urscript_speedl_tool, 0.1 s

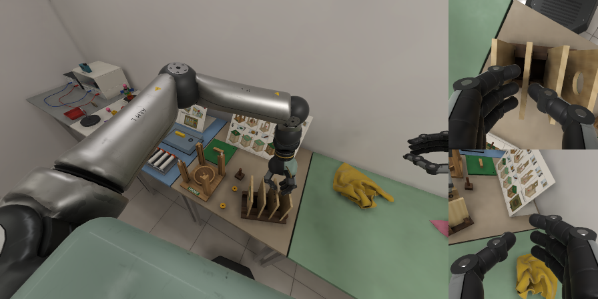R 526 319 272, -41 58 70, 66 -35 67, 17, tips 0 -18 145, 23 16 146, 0 16 146, -23 16 146. L 205 526 277, 9 97 -25, -99 11 10, 10, tips 0 15 143, 23 -13 146, 0 -13 145, -23 -13 145. Base. Head 20 48. Camera 729, 0 75 66, 100 0 0

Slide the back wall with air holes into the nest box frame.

speedl(in_tool([0.000, 0.000, 0.000, 0.00, 0.00, 0.00]), a=5) # right
rq_move(221) # right
set_thumb([0.000, 0.000, 0.000]) # right
set_index([0.000, 0.000, 0.000]) # right
set_middle([0.000, 0.000, 0.000]) # right
set_ring([0.000, 0.000, 0.000]) # right
speedl(in_tool([-0.011, 0.007, 0.047, -0.01, -0.04, 0.00]), a=5) # left
rq_move(220) # left
set_thumb([0.000, 0.000, 0.000]) # left
set_index([0.000, 0.000, 0.000]) # left
set_middle([0.000, 0.000, 0.000]) # left
set_ring([0.000, 0.000, 0.000]) # left
set_base([0.000, 0.000, 0.00])
set_head([0.00, 0.00])
